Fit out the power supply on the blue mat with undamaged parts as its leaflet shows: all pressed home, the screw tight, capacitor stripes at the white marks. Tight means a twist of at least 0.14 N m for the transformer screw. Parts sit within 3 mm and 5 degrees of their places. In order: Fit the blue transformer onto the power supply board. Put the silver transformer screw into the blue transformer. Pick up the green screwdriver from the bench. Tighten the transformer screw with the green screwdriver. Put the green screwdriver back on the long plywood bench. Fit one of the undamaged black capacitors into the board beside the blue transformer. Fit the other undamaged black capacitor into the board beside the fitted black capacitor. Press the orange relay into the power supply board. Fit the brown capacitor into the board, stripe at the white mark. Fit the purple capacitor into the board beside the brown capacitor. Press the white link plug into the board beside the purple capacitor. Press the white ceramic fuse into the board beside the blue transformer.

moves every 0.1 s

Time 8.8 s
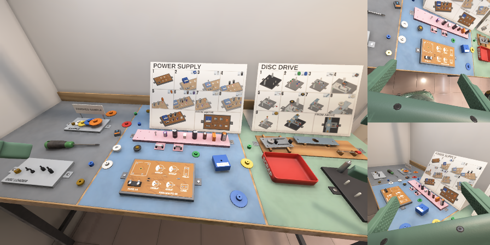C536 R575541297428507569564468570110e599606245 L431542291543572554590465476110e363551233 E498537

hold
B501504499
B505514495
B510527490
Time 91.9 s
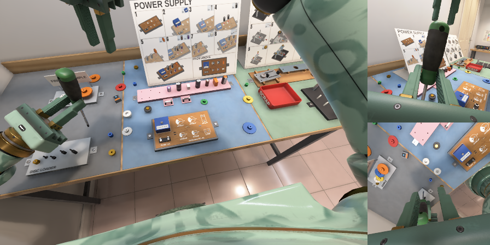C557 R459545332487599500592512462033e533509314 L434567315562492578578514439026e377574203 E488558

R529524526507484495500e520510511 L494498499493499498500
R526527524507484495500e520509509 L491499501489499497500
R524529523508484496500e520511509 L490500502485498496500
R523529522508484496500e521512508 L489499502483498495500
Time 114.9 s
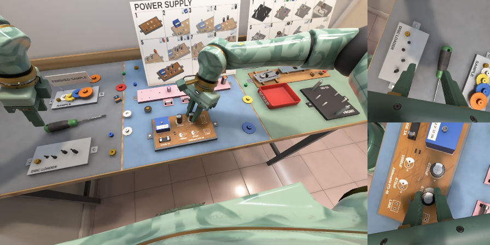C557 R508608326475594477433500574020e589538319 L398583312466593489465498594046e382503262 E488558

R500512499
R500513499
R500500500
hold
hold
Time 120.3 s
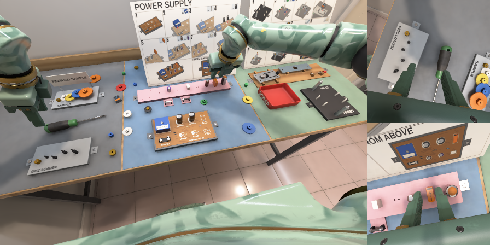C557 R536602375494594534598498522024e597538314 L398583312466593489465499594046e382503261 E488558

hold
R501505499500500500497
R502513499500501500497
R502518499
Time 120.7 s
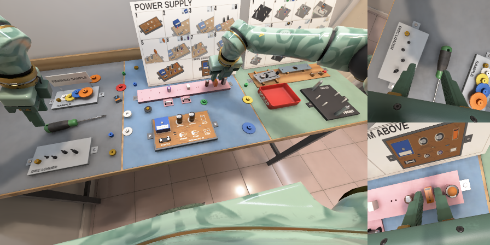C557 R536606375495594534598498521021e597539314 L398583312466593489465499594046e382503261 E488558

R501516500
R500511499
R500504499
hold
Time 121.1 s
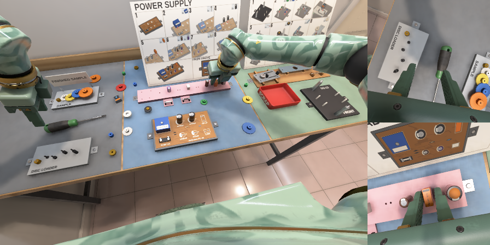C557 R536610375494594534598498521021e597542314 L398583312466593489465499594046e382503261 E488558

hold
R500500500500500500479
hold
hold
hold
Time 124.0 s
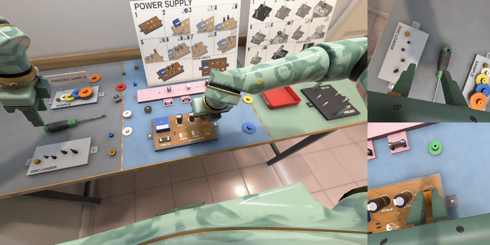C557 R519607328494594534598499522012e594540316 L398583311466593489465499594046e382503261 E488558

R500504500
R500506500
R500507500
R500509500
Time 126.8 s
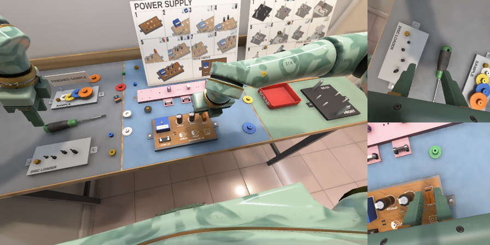C557 R520601330494594534598499520021e595537316 L398583311466593489465499594046e382503261 E488558

R507481541500506500506
R508491548500509500500
R508497550501510500500
R509499551501510500500
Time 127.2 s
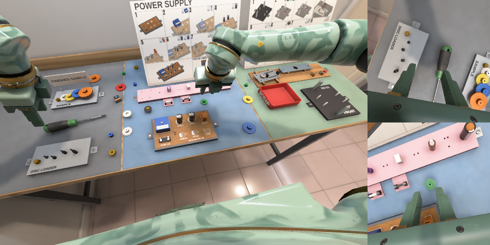C557 R523596350498594534600499508027e595535316 L398583311466593489465499594046e382503261 E488558

R509501550501509500500
R508503547501508500500
R506507538501506500500
R504512524501504500500
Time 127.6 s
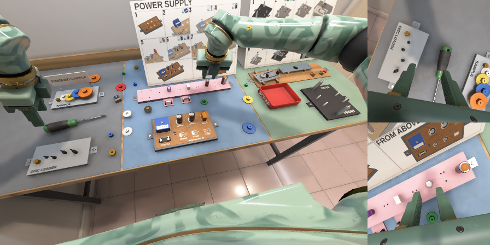C557 R527597370503594534600499497027e590536318 L398583311466593489465499594046e382503261 E488558

R502512511
R501507503
hold
hold
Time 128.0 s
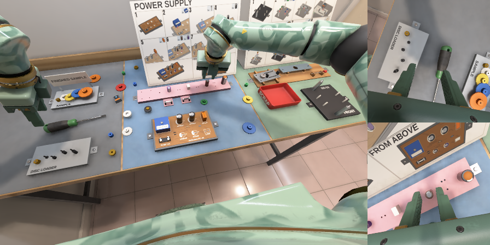C557 R527601373503594535600499495027e588538318 L398583311466593489465499594046e382503261 E488558

hold
R500509499
R499518499500500499500
R499519500
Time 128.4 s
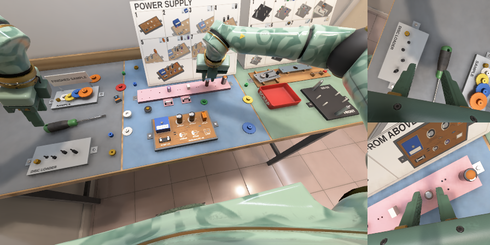C557 R527605373504594535600498495027e587540319 L398583311466593489465499594046e382503261 E488558

R500515500
R500508499
R500502499
hold
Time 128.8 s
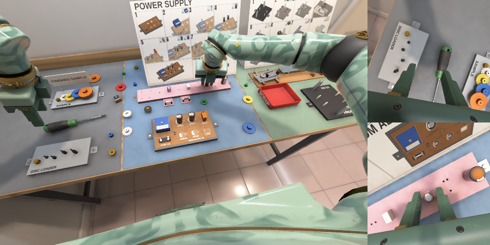C557 R527609373504594535600498495027e587543319 L398583311466593489465499594046e382503261 E488558

R500499500500500500473
hold
hold
hold
R501498499
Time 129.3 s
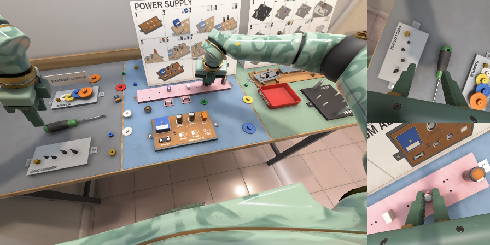C557 R527609373504594535600498495014e587543319 L398583311466593489465499594046e382503261 E488558

R500490499
R500480498
R497471492500496500500
R494468486500491500500
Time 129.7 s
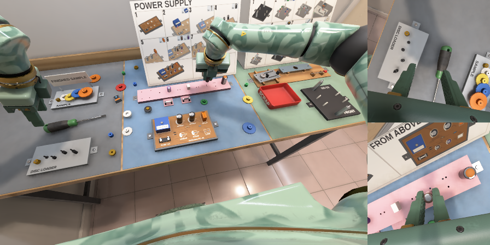C557 R526599371502593536600498500014e588539318 L398583311466593489465499594046e382503261 E488558

R491475479500487500500e509483497
R489485473500484500500
R488493471499483500500
R488497473499483500500
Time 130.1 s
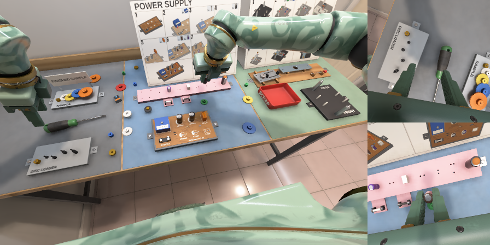C557 R521594360494594534597498523014e592534317 L398583311466593489465499594046e382503261 E488558

R488499474500482501500
R489500475500482501500
R490500476500482500500
R490500477499482500500
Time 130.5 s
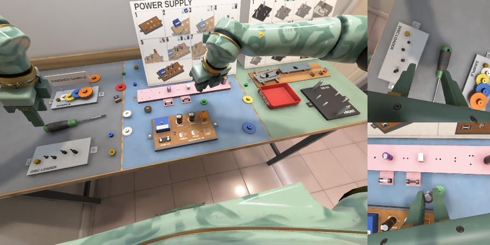C557 R516594349485594531587498549014e595534316 L398583311466593489465499594046e382503261 E488558

R490499477499483500500
R491499477500483500500
R491500478500482500500
R491500478499482500500
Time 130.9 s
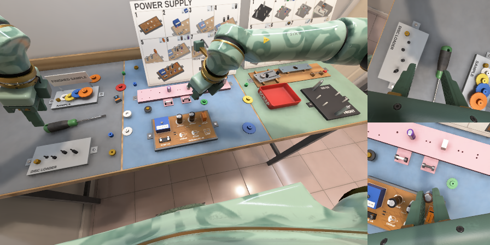C557 R512594339477594526571498570014e596534315 L398583311466593489465499594046e382503261 E488558

R490500477500483500500
R490499477500483500500
R490499477499483500500
R490499476499482501500
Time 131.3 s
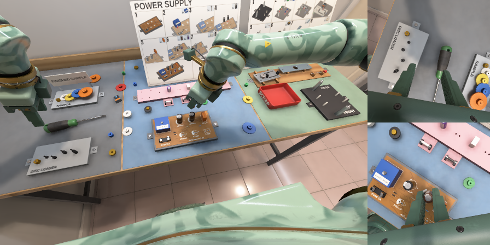C557 R507594329471594518550499586014e595534315 L398583311466593489465499594046e382503261 E488558

R490500475500482501500
R489500474500483500500e494496503
R488501474500483500500
R488504473500482500500
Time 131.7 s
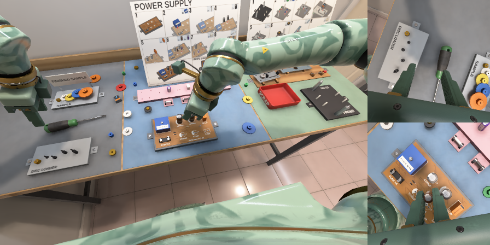C557 R502595318467594510525499597014e593533317 L398583312466593489465499594046e383503261 E488558

R490512475499483500500
R492519480499485500500
R495522488500490500500
R498520495500495500500
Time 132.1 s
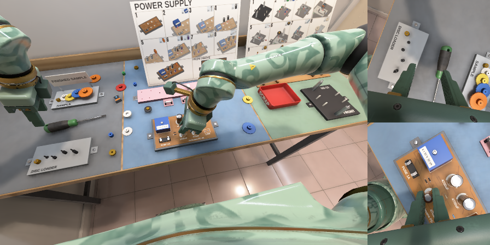C557 R499603311467594503506499600014e589538318 L398583312466593489465499594046e383503261 E488558

R500512499500498500500
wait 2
R500499499
hold
R500502499
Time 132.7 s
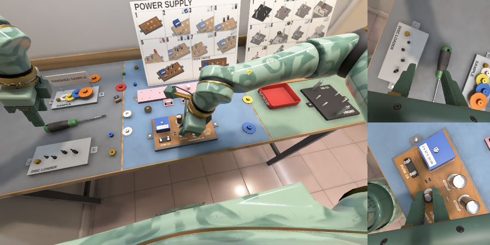C557 R499605311467594502505499600014e589539318 L398583312466593489465499594046e382503261 E488558

R500504498
R500504498
R501504499
R502504500
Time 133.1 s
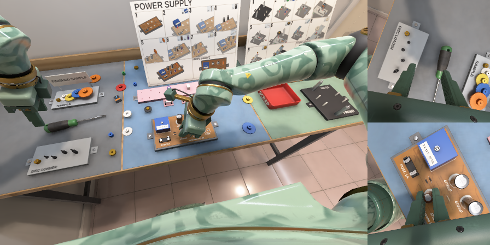C557 R499607310466594503505499600014e589541318 L398583312466593489465499594046e382503261 E488558

R503503500
R501503499
R498504499
R497505499
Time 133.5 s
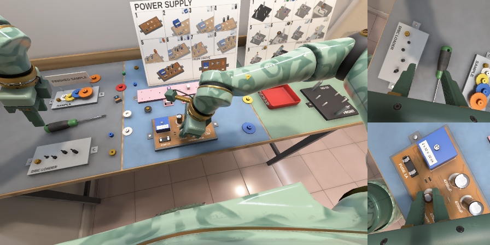C557 R499608310466594503505499600014e588541318 L398583312466593489465499594046e382503261 E488558

R497505499
R499506499
R500508499
R501509500
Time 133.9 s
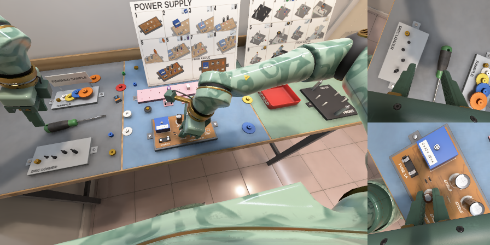C557 R499608310466594503505499600014e588542318 L398583312466593489465499594046e382503261 E488558

R501509500
R500509500
R500511500
R500512500
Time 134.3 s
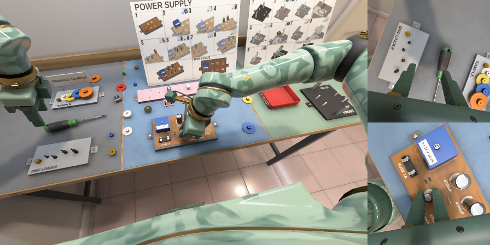C557 R499609311466594503505499600014e589542318 L398583312466593489465498594046e382504262 E488558

R500500501500500500500
R500500500500500499500
hold
hold
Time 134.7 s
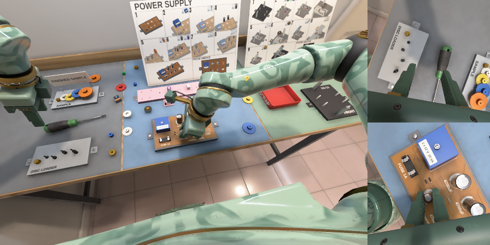C557 R499608310466594503505499600014e588542318 L398583312466593489465499594046e382503261 E488558

hold
hold
R501499499
hold
R501498499
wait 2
R500499499
hold
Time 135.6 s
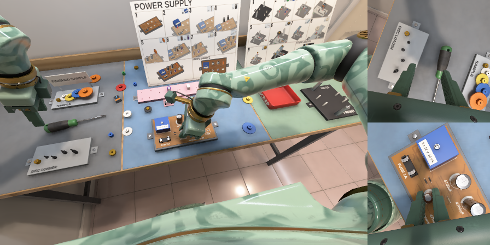C557 R499609310466594503505499600014e589542318 L398583312466593489465499594046e382503261 E488558

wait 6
R500499499500500500510
R500499499500500500509
hold
R500500500
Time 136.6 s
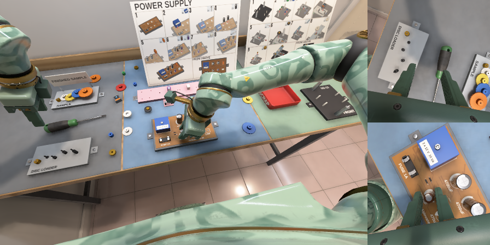C557 R499608310466594503505499600023e588542318 L398583312466593489465499594046e382503261 E488558

R500497500
R501484500
R500472504
R495472519500502500500
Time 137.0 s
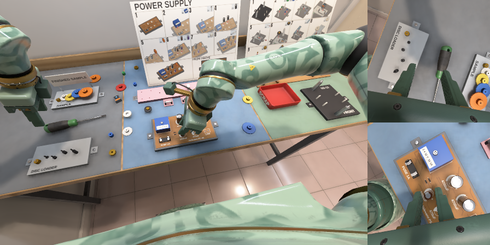C557 R499601312466594503505499600023e589538318 L398583312466593489465499594046e382503261 E488558

R490478535499504500504
R487488545499506500500
R487496549500507500500
R487499550501508500500
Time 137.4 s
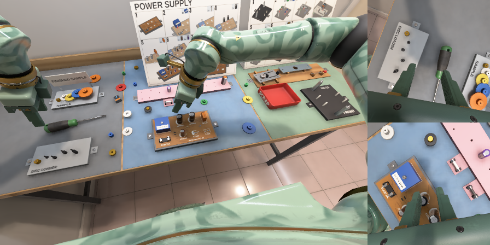C557 R494596332467594505515500599027e584535320 L398583312466593489465499594046e382503261 E488558

R487499550501508501500
R486500550501508501500
R486502550501508500500
R488505547501507500500
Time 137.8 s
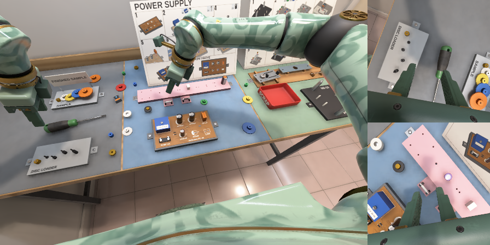C557 R488597354468594509526499597027e574536322 L398583312466593489465499594046e382503261 E488558

R490509540501505501500
R494515526501504501500
R497517513
R499512504
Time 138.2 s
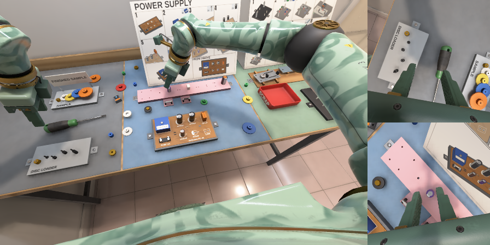C557 R485603364468594511530499595027e567540323 L398583312466593489465499594046e382503261 E488558

hold
hold
hold
R500508500500500500497
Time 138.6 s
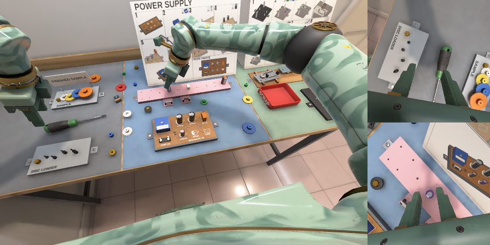C557 R485603364467594512530499595027e566541323 L398583312466593489465499594046e382503261 E488558

R501516500
R501517500
R500513500
R500507499
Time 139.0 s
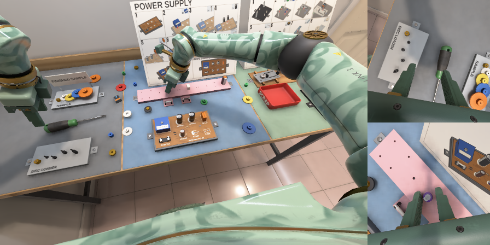C557 R485610364467594511530499595024e565544323 L398583312466593489465499594046e382503261 E488558

hold
hold
R501499500500500500476
hold
R500499499
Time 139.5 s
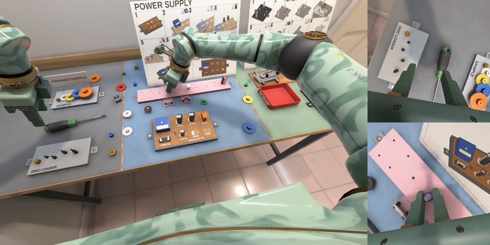C557 R485610364467594511530499595015e566545323 L398583312466593489465499594046e382503261 E488558

hold
R500498499
R500490500
R501480499500501500500
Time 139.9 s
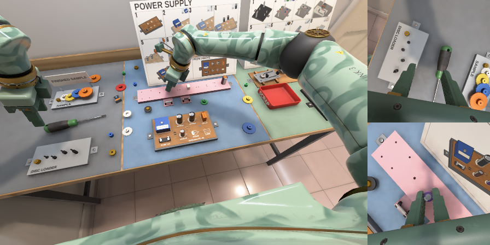C557 R485607364467594512530499595015e566544323 L398583312466593489465499594046e382503261 E488558

R503472494500504500500
R505470488500508500500
R509476482500513500500
R511484478500516500500
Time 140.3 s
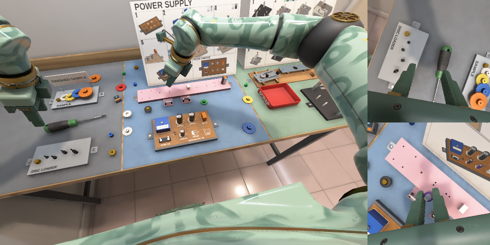C557 R488596358469594517545498589015e572537323 L398583312466593489465499594046e382503261 E488558

R512492477500517500500
R512497478499517499500
R511499479499517499500
R510500479499518500500
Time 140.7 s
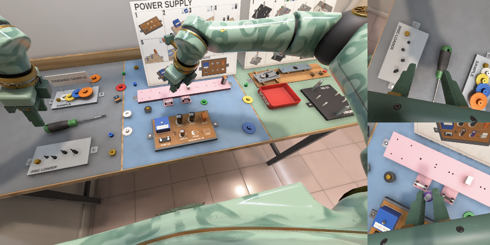C557 R493595349475594524567499575015e578534322 L398583312466593489465499594046e382503261 E488558

R510500480500518500500
R510500481500517500500
R509500481500517500500
R509500481499518499500
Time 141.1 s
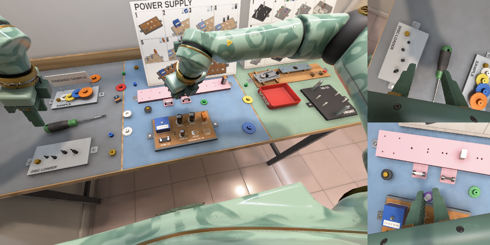C557 R497595341481593531584499554015e580534321 L398583312466593489465499594046e382503261 E488558

R510499481499518499500
R510499481500518500500
R509500481500517500500
R509500481500517500500
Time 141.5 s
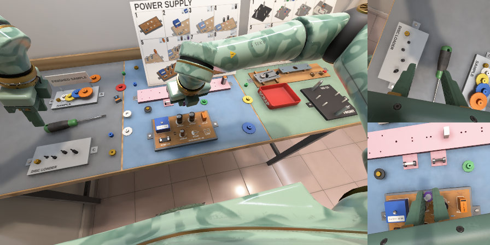C557 R501595332490593534595499530015e579533322 L398583312466593489465499594046e382503261 E488558

R509500481500518499500e493494502
R510500480500518499500
R511500479500517499500
R511500479500517500500
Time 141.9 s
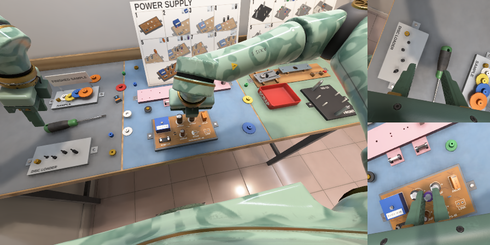C557 R506595324500593537600499503015e576532322 L398583312466593489465499594046e383503261 E488558

R511502478500518500500
R511505478499518500500
R509511480499516499500e489504502
R507518484500514499500e487503502
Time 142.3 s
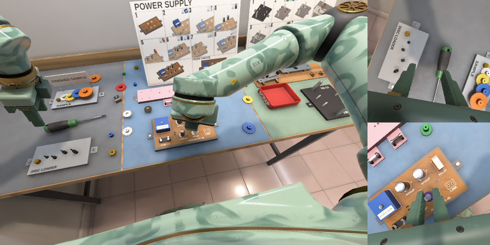C557 R510599315509593535597499478015e572533323 L398583312466593489465499594046e382503261 E488558

R505520490500511500500e489502501
R502519495500506500500e492502501
R501511499e496501501
hold
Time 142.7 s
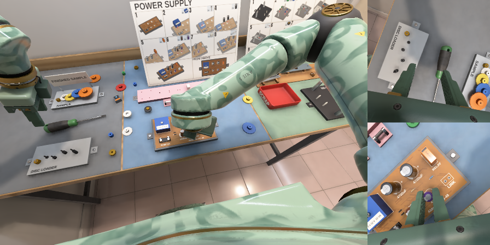C557 R511605313512593535595499470015e568534323 L398583311466593489465499594046e382503261 E488558

hold
hold
R500500499
R500502499500501500500
R500504500
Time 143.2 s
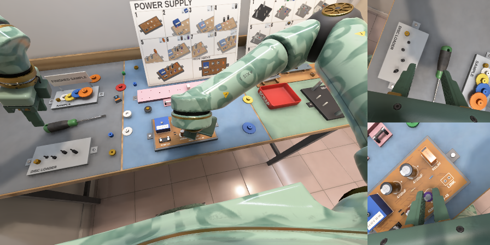C557 R511605313512593535595499470015e568534323 L398583311466593489465499594046e382503261 E488558

R501505500
R501505499e499500500
R501504499e498496500
R502503500e499495500
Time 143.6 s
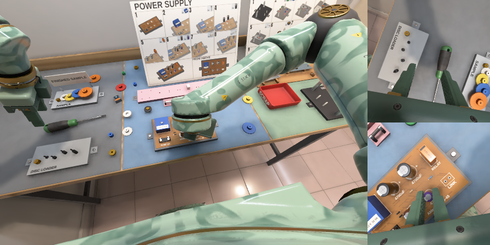C557 R511607313512593535595499469015e567534323 L398583312466593489465499594046e382503261 E488558

R502503500e500498500
R500504499e497501500
R498505499
R497506499
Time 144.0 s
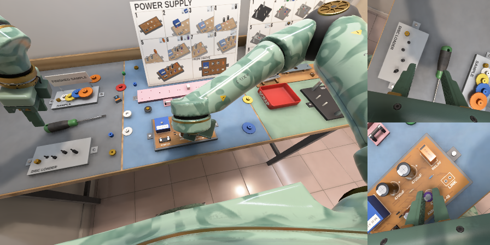C557 R511608313512593535595499469015e566533324 L398583312466593489465499594046e382503261 E488558

R498506499
R500507499
R501509500
R501508500
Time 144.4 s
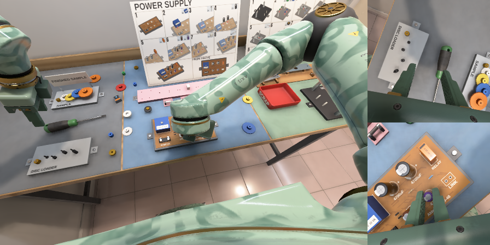C557 R511609314512593535595499469015e566534324 L398583312466593489465499594046e382503261 E488558

R501509500
R501511500
R501512500
R500500500499500500500
